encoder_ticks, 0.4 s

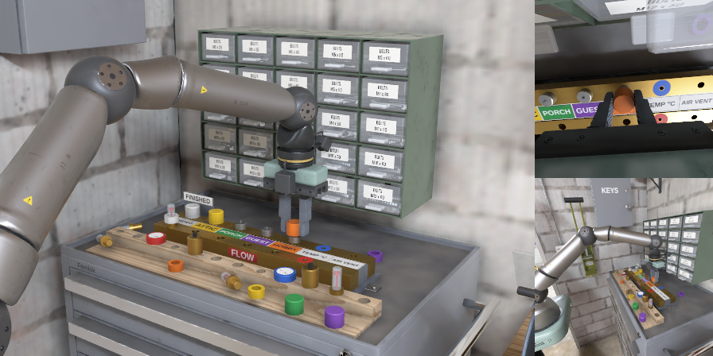R joints -17 49 -45 68 34 75 -24, 672 -68 59, 0 0 -100, -3 -100 0, 29. Torso joints 537. Camera -329 -656 493, 81 52 -28, 54 -84 0
1853,2611,1540,2823,2432,2899,1778,29,537

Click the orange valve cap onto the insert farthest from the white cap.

1854,2619,1548,2837,2436,2877,1774,23,537
